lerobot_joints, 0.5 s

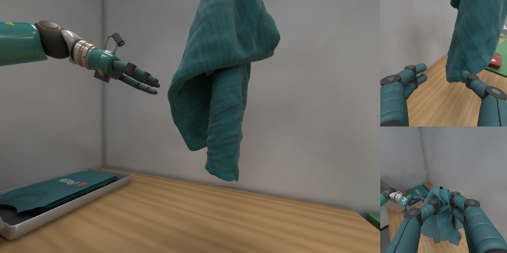R joints 120 52 -29 77 77 -92 110, 494 -100 745, 78 47 -41, 55 -83 8, 0, tips 0 -6 146, 12 5 148, -12 3 146. L joints 71 59 -28 84 -60 63 -132, 560 118 433, 27 -90 -35, -96 -26 -7, 66, tips 0 42 145, 12 -41 146, -12 -41 146. Torso joints 487. Base. Head 2 0. Camera 198 3 318, 100 4 0, 4 -100 0
{"right_j1.pos": 119.6, "right_j2.pos": 52.1, "right_j3.pos": -28.8, "right_j4.pos": 77.0, "right_j5.pos": 77.3, "right_j6.pos": -92.5, "right_j7.pos": 109.7, "right_grip.pos": 0, "right_thumb_x.pos": 0.0, "right_thumb_y.pos": -6.3, "right_thumb_z.pos": 145.8, "right_index_x.pos": 11.5, "right_index_y.pos": 4.7, "right_index_z.pos": 148.0, "right_middle_x.pos": -11.5, "right_middle_y.pos": 3.3, "right_middle_z.pos": 145.8, "left_j1.pos": 71.1, "left_j2.pos": 58.8, "left_j3.pos": -28.3, "left_j4.pos": 84.4, "left_j5.pos": -59.8, "left_j6.pos": 63.5, "left_j7.pos": -131.9, "left_grip.pos": 52, "left_thumb_x.pos": 0.0, "left_thumb_y.pos": 42.4, "left_thumb_z.pos": 145.4, "left_index_x.pos": 11.5, "left_index_y.pos": -41.2, "left_index_z.pos": 146.4, "left_middle_x.pos": -11.5, "left_middle_y.pos": -40.6, "left_middle_z.pos": 146.4, "t1.pos": 487.1, "forward.pos": 0.0, "left.pos": 0.0, "turn_left.pos": 0.0, "pan.pos": 2.1, "tilt.pos": -0.1}

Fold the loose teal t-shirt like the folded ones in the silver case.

{"right_j1.pos": 119.7, "right_j2.pos": 52.1, "right_j3.pos": -28.8, "right_j4.pos": 77.1, "right_j5.pos": 77.3, "right_j6.pos": -92.4, "right_j7.pos": 109.8, "right_grip.pos": 0, "right_thumb_x.pos": 0.0, "right_thumb_y.pos": 25.4, "right_thumb_z.pos": 124.5, "right_index_x.pos": 11.5, "right_index_y.pos": -22.8, "right_index_z.pos": 131.3, "right_middle_x.pos": -11.5, "right_middle_y.pos": -19.9, "right_middle_z.pos": 132.3, "left_j1.pos": 68.6, "left_j2.pos": 61.9, "left_j3.pos": -25.5, "left_j4.pos": 84.5, "left_j5.pos": -57.1, "left_j6.pos": 66.1, "left_j7.pos": -133.9, "left_grip.pos": 53, "left_thumb_x.pos": 0.0, "left_thumb_y.pos": 42.6, "left_thumb_z.pos": 145.5, "left_index_x.pos": 11.5, "left_index_y.pos": -40.6, "left_index_z.pos": 146.3, "left_middle_x.pos": -11.5, "left_middle_y.pos": -41.0, "left_middle_z.pos": 146.4, "t1.pos": 487.2, "forward.pos": 0.1, "left.pos": 0.1, "turn_left.pos": 0.0, "pan.pos": 2.1, "tilt.pos": 0.0}
